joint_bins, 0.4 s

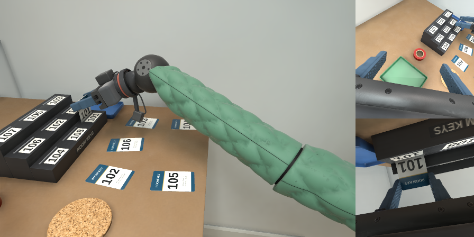R joints 21 -8 -1 85 32 -50 139, 955 -42 82, 77 51 -39, -55 84 1, 53. L joints 49 70 -67 122 39 -38 -142, 744 320 212, 71 -34 -62, -46 -89 -4, 110. Torso joints 777. Camera 410 195 338, 58 -64 -50, -75 -67 -1

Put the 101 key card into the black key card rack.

128 128 128 128 127 128 128 168 128 128 128 128 128 128 128 255 128
